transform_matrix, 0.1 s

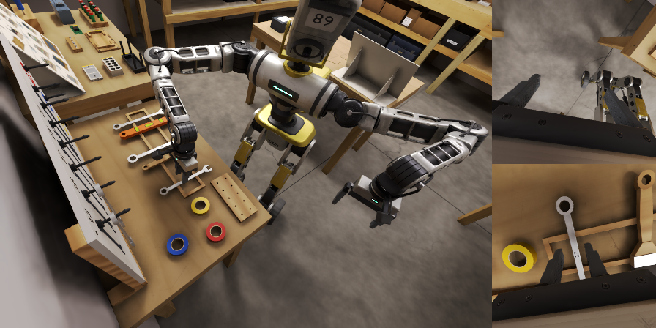R 456 -152 58, 13 -3 -99, -26 -97 0, 37. L 286 392 212, 0 0 -100, 0 -100 0, 110. Base. Camera 752 215 760, -56 -25 -79, -57 81 16
right matrix: 0.956 -0.262 0.134 0.456 -0.260 -0.965 -0.035 -0.152 0.139 -0.002 -0.990 0.058; gripper: 0.037
left matrix: 1.000 0.001 0.000 0.286 0.001 -1.000 -0.001 0.392 0.000 0.001 -1.000 0.212; gripper: 0.110
base: 0.000 0.000 0.000

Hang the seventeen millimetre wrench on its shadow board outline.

right matrix: 0.966 -0.258 0.010 0.455 -0.258 -0.966 -0.003 -0.152 0.010 0.001 -1.000 0.032
